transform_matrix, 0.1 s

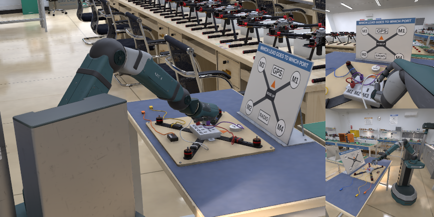R 232 -700 79, 57 -35 -75, -49 -87 3, 3, tips 20 33 107, 18 56 109, 7 46 62. Base. Camera -1090 527 705, 75 -59 -30, -63 -77 -6
matrix: 0.659 -0.495 0.567 0.232 -0.351 -0.869 -0.350 -0.700 0.665 0.032 -0.746 0.079; gripper: 0.003; thumb: 0.020 0.033 0.107; index: 0.018 0.056 0.109; middle: 0.007 0.046 0.062
base: 0.000 0.000 0.000

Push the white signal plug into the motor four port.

matrix: 0.659 -0.494 0.566 0.232 -0.351 -0.869 -0.350 -0.700 0.665 0.032 -0.746 0.086; gripper: 0.000; thumb: 0.020 0.040 0.103; index: 0.020 0.046 0.103
